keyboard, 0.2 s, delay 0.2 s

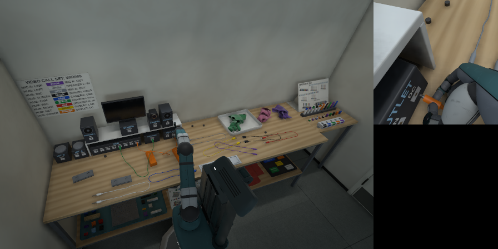R -68 1249 1251, -65 68 33, 76 54 37, 1, tips 19 34 106, 19 56 108, 7 45 63. Base. Camera 1282, 2 66 75, 100 -3 0

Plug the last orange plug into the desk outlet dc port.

> a1 f1 w1 k1 e1 x1 middle 0 0 -1
